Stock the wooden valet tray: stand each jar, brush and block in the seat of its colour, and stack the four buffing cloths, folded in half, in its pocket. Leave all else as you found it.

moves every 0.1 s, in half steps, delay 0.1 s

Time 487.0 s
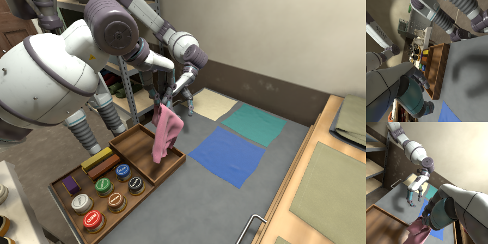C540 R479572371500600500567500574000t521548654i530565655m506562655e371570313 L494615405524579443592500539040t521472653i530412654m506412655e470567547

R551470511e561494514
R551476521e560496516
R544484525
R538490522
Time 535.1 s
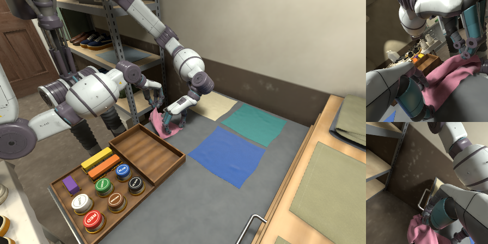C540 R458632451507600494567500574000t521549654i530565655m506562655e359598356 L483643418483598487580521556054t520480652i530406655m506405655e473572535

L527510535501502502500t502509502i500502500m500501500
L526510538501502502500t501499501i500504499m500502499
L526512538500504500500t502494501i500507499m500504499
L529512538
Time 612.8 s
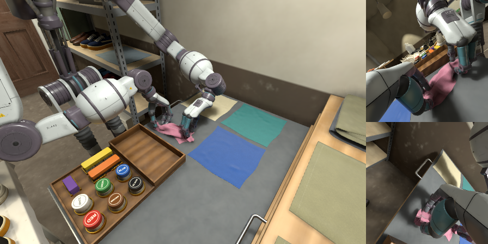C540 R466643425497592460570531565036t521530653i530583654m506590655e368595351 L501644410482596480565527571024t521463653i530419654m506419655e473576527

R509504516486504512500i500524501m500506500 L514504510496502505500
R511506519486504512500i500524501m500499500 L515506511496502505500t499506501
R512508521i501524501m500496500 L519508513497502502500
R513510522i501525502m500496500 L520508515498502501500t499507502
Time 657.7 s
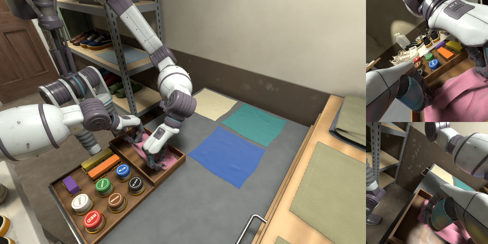C540 R439640393498600502567500574000t521554650i530565653m506566653e330567311 L468640361496600493567508574000t523457653i529438655m507441654e470586490

hold
hold
hold
Rt503510496i499491497m501497499 Lt501480493i500513494m500504497
Rt502499499i499501499m500504500 Lt500491497i500500499m499494499
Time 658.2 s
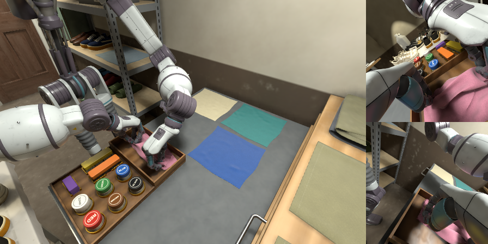C540 R439640393498600502567500574000t521554650i530565653m506566653e330567311 L468640361496600492567509573000t523457653i529438655m507441654e470587490

Rt501486502i500511501m500512501 Lt499503500i500487501m499489499
Rt501482503i500512501m500514502 Lt498508501i500484501m500484501
Rt500484503i500512501m500511501 Lt498511501i500482501m500484501
Lt499507500i500491499
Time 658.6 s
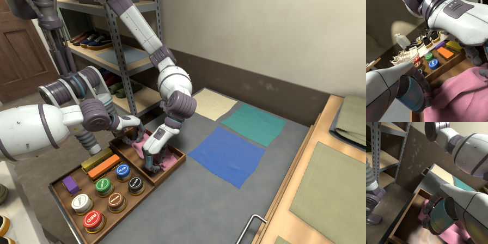C540 R439640393498600502567500574016t522540652i530576654m506578654e330567311 L468640361496600492567509573014t522461653i530425655m506427654e470587490

Lt500502500i500497499
hold
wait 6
L500498500
R499498498 L501496502
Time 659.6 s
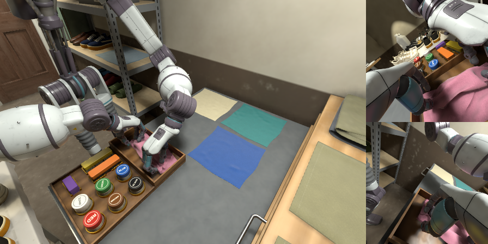C540 R439640393498600502567500574025t521535653i530580654m506581654e330567311 L468640361496600492567509573025t521465653i530419654m506419654e470587490

R498494497498500501500 L501492502
R497488495 L501488502
R496482498498500501500 L501482502e500500500
R497476500497500502500 L501476502
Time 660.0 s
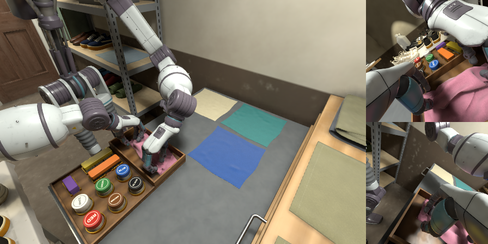C540 R438639392498600501567501574025t521535653i530580654m506581654e329567310 L468639361496600492567509573025t521465653i530419654m506419654e470586491

R499474498 L501474502
R500474500497500502500 L504472502498500501500
R500474503494500502500 L505476504
R501474504494500502500 L505476507500500503500
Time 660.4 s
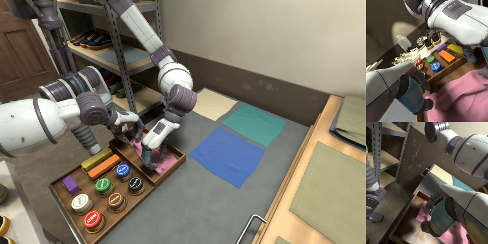C540 R438634392497600499567503574025t521535653i530580654m506581654e330566309 L468634361496600492567509573025t521465653i530419654m506419654e471586491

R501472504493500500500 L505474507498500504500
R502474506491500501500 L507474507
R500476507491500501500 L506478505497500502500
R500480507494500502500 L506480505497500502500
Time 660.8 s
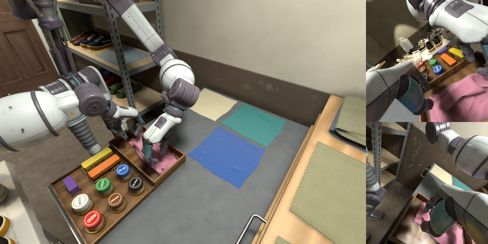C540 R438629393496600494567507574025t521535653i530580654m506581654e332566309 L469629363494599491567511573025t521465653i530419654m506419654e472585493

R499484506496500501500 L503484505497500502500
R501488504496500501500 L503490505
R500494503 L501496502
hold
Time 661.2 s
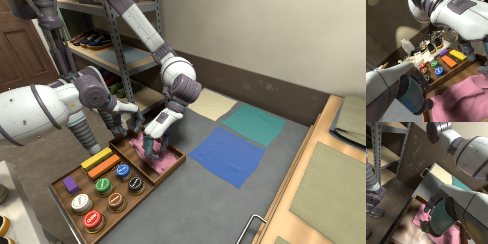C540 R438626394496599490567510573025t521535653i530580654m506581654e334567310 L470625363493599489567513573025t521465653i530419654m506419654e473584494

hold
L500500500
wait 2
Rt500497500i500504500m500503500 Lt500504500i500497500m500497500
Rt500493500i500508500m500507500 Lt500507500i500493500m500493500
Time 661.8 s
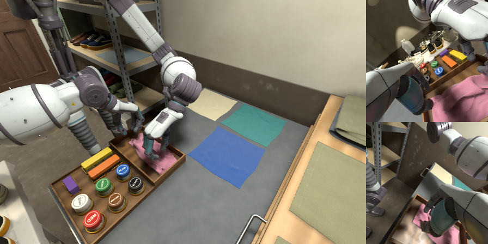C540 R438625394495599490567511573025t521535653i530580654m506581654e334567310 L470625363492599489567513573025t521465653i530419654m506419654e473584494

Rt500490500i500510500m500510500 Lt500510500i500490500m500490500
Rt500489500i500511500m500511500 Lt500511500i500489500m500489500
Rt500489500i500511500m500511500 Lt500511500i500489500m500489500
Rt500488500i500511500m500511500 Lt500511500i500489500m500489500
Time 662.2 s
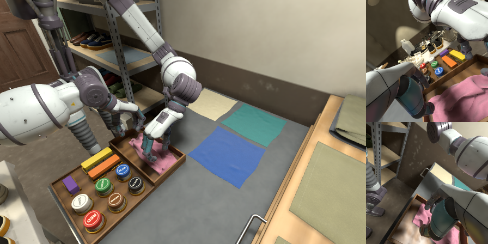C540 R438625394495599490567511573048t521524653i530592654m506593654e334567310 L470625363492599489567513573048t521476653i530408654m506407654e473584494

Rt500488500i500511500m500511500 Lt500512500i500489500m500489500
Rt501489500i500510500m500510500 Lt500511500i500490500m500490500
Li500493500
hold
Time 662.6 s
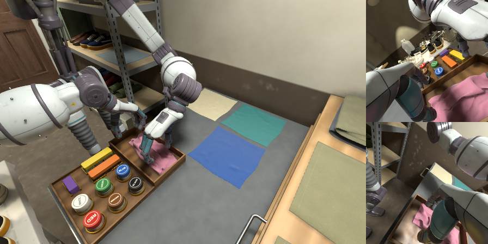C540 R438625394495599490567511573076t521510653i530606654m506606654e334567310 L470625363492599489567513573075t521490653i530394655m506394654e473584494

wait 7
R500502500 L500502503500502500500
R498506501499500496500 L498506504501506502500
R497510502498500494500 L496510508503508500500
R494514502499500491500 L494512509503510498500
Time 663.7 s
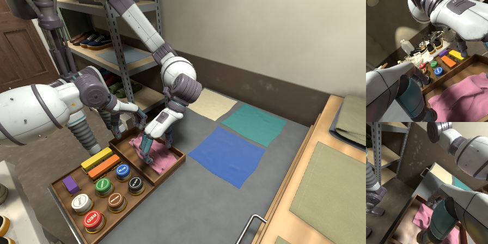C540 R438626394496599490567510573079t522508653i530608654m506608654e334567310 L470626364492599489568514572079t521492653i530392655m506392654e473584494

R496518501498500490500 L494514512503512498500
R494522502498498490500 L495516513503514498500
R495522503499498491500 L495518513504512499500
R497520502497500492500 L495520511504510499500
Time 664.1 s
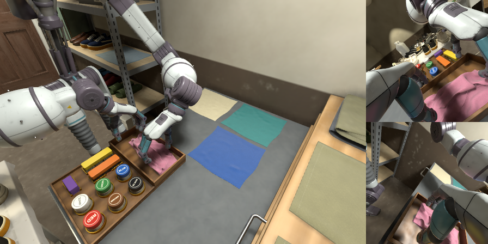C540 R437629394503599488568507573079t522508653i530608654m506608654e329568311 L469628366492599492574511566079t521492653i530392655m506392654e474583494

R498520501498500494500 L496522508502510499500
R498522501 L495524506502508499500
R500522500 L496524505
R500522500 L497524502502502499500
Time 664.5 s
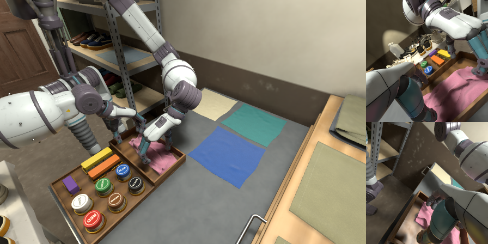C540 R437633394507599487568505574079t522508653i530608654m506608654e327568313 L468633368493600494578510561079t521492653i530392655m506392654e474583493

R500520500 L501524502
R500518500 L500522500
R498516501 L500520500
R500512500 L500516500
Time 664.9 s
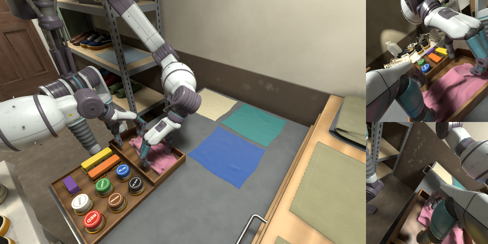C540 R437638394507599487568505574079t522508653i530608654m506608654e326569314 L468637369493600495579509561079t521492653i530392655m506392654e473584493

R500508500 L500510500
R500504500 L500506500
hold
hold
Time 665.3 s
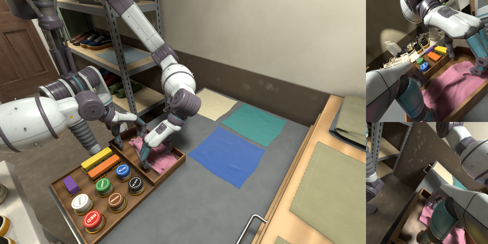C540 R437639394507599487568505574079t522508653i530608654m506608654e326570314 L468640369493600495579509561079t521492653i530392655m506392654e473585493

hold
R500504500 L500502500
R502510499 L500508500
R502514499 L500514500
R502514499 L500516500
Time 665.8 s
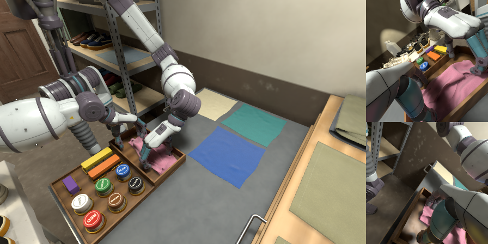C540 R437641394507599487568505574079t522508653i530608654m506608654e326570314 L468641369493600494579509561079t521492653i530392655m506392654e472585493

R500512500 L500512500
R499508498 L500510500
R499506498 Lt500501500
R500506497500500500500 L500506500
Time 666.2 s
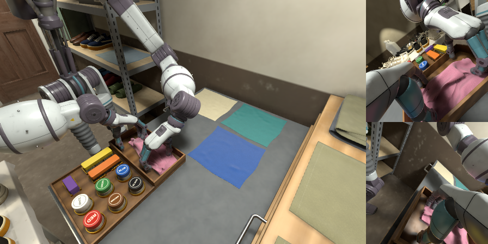C540 R437642394507599487568505574080t522508653i530608654m506608654e326570315 L468642369494600495579508561079t521492653i530392655m506392654e472585492

Ri501501501
Ri501501501
hold
hold
hold
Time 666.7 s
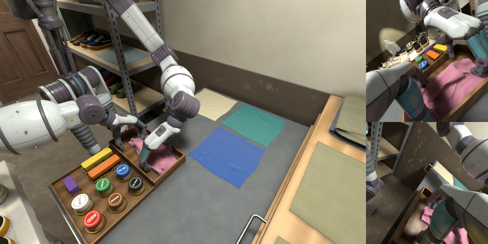C540 R437642394508599488568503574080t522508653i530607655m506608654e326570314 L467642369494600495579508561080t521492653i530392655m506392654e472585492

hold
Ri501502500 L503504498t501500500
L505504497
L508504494
L510504493
L513504491t499501500
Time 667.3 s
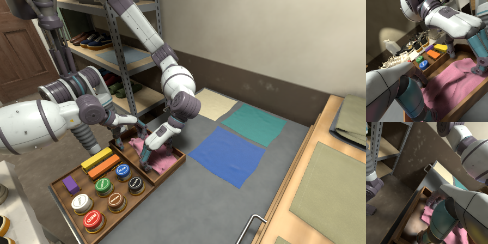C540 R437642394508599488568503574080t522508653i530608655m506608654e326570314 L468642368494600495579508561080t523492653i530392655m506392654e472585492

R500504500 L514504488
L514504488t498501500
L514506488
L515506490t497501500
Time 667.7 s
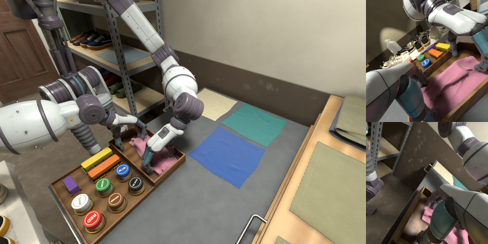C540 R437642394508599488568504574080t522508653i530608655m506608654e326570315 L471642366494600495579508561080t523492653i530392655m506392654e473584489

L516506489
R500506497 L516506489t496501500
L515506490t495501500
L513506491t495502500
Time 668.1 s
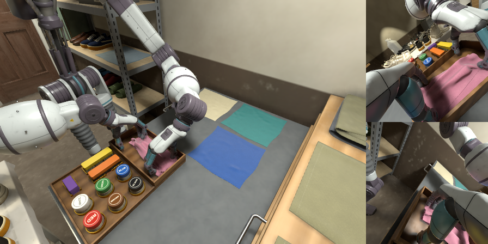C540 R437642394508599488568504574080t522508653i530609655m506608654e326570315 L473642364494600495579508561079t524492653i530392655m506392654e474584487

R502504499 L510504493t494502500
L508506494
Ri500501499
R499506498 L503506498
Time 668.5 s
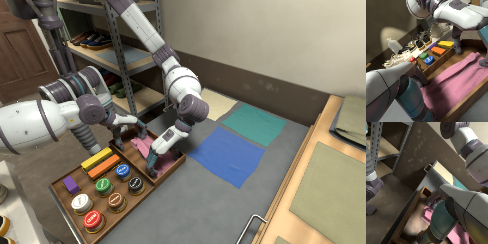C540 R437642394508599488568504574081t522508653i530609655m506608654e326570315 L475642362494600495579508561080t521493654i530392655m506392654e475583485

hold
Ri501500500
Ri501499501
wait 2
Ri501499501 Lt497500499
R502500499500500500500
R500500500498500501500i501498500
R499498498 Lt498500500
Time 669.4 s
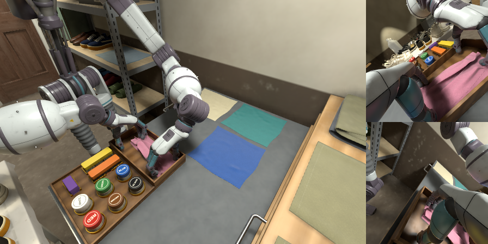C540 R437642394508599488568503573080t522508653i530609655m506608654e325570314 L475642362494600495579508561080t521493653i530392655m506392654e475583485

R500490500500500503500
R500480497 L500504500
R502474499502500503500i499501500
R502474499 Lt500500501
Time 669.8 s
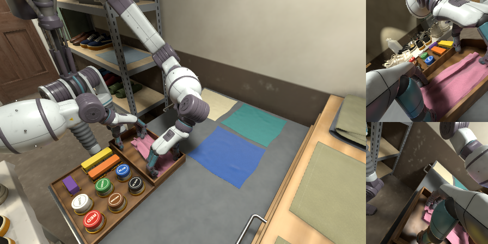C540 R437641394507599488568504573080t522508653i531607655m506608654e326569314 L475642362494600495579508561080t520493653i530392655m506392654e475583485

R502478499502500503500
R500484500 Lt501500500
R500490500
R500494500
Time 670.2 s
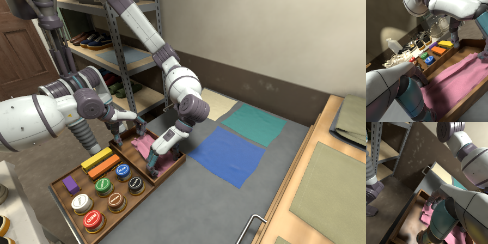C540 R437636394505599489568504573080t522508653i530608655m506608654e327568312 L475642362494600495579508561080t520492654i530392655m506392654e475583485

Lt501500500
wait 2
Rt500503500i500497500m500497500 Lt502500500
Rt500507500i500493500m500493500
Rt500510500i500490500m500490500
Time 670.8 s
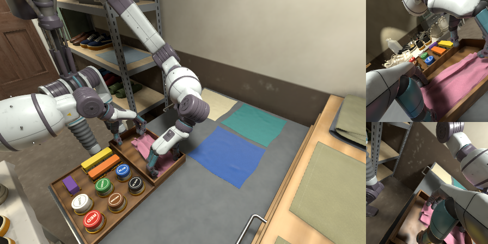C540 R437635394505599489568504573079t522508653i530607655m506608654e327568312 L475642362494600495579508561080t520493653i530392655m506392654e475583485

Rt499511500i500489500m500489500
Rt499510500i500489500m500489500 Lt502499500
Rt500510500i500489500m500489500
Rt500509500i500489500m500489500
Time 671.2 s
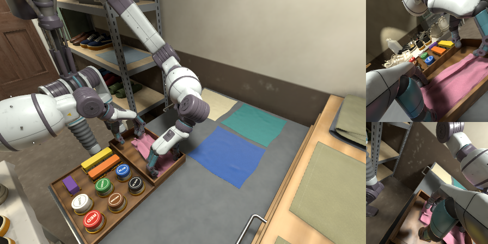C540 R437635394505599489568504573054t521520653i530594655m506595654e327568312 L475642362494600495579508561080t521493653i530392655m506392654e475583484

Rt500509500i500489500m500489500
Rt500510500i500495500m500495500 Lt503499501
Rt500505500i500495500m500495500
Rt500504500
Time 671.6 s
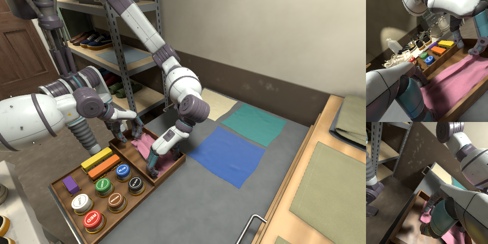C540 R437635394505599489568504573030t521531654i529582655m506582654e327568312 L475642362494600495579508561080t521492653i530392655m506392654e475583484

Rt500501499m500499500
Rt501508498i500494498m500497499
Rt500501500i501500500m501500500
Rt500504499i500498499m500499499
